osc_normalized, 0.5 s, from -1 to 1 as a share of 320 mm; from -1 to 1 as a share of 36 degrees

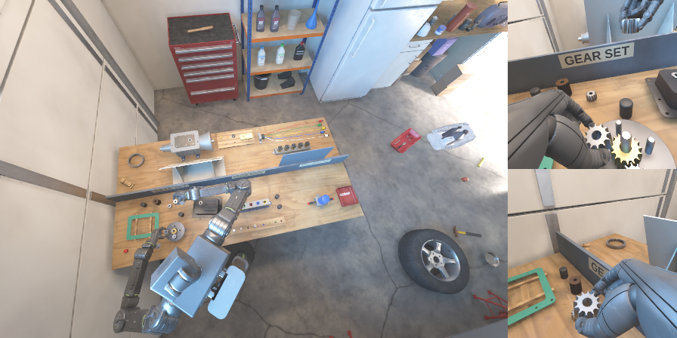R 452 -202 201, 17 64 -75, 97 -26 0, 15, tips 12 20 104, 12 58 105, 6 37 53, -9 36 47, -19 35 43. L 421 -8 108, -30 -42 -86, -82 58 1, 15, tips 13 -19 104, 12 -56 105, 6 -38 53, -8 -36 47, -18 -35 43. Base. Camera -74 -207 1447, 15 -34 -93, -87 -49 4

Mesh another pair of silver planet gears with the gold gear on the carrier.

[0.000, 0.000, 0.000, 0.000, 0.000, 0.000, 1.00, 0.000, 0.000, 0.000, 0.000, 0.000, 0.000, 0.000, 0.000, 0.000, 0.000, 0.000, 0.000, 0.000, 0.000, 0.000, 0.000, 0.001, -0.038, 0.000, 0.000, 0.000, 0.99, 0.000, 0.000, 0.000, 0.000, 0.000, 0.000, 0.000, 0.000, 0.000, 0.000, 0.000, 0.000, 0.000, 0.000, 0.000, 0.000, 0.000, 0.000]
